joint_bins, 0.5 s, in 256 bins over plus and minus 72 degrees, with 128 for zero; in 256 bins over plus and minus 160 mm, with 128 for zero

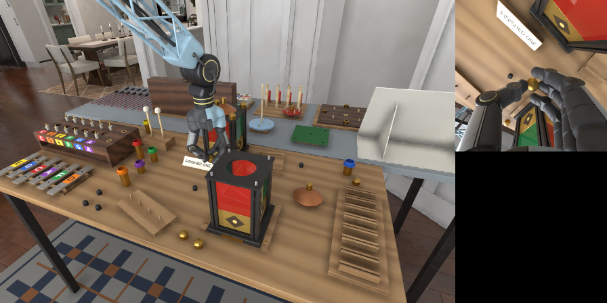R joints -10 39 -27 101 24 44 31, 729 -110 111, 2 -1 -100, 51 -86 2, 19, tips 0 -17 174, 30 8 175, 0 25 180, -30 9 175. Torso joints 481. Base. Camera 99 -362 541, 81 25 -53, 27 -96 -4

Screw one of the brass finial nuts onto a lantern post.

140 115 144 124 109 139 60 7 128 125 130 128 131 129 128 131 129 128 130 129 128 128 128 128
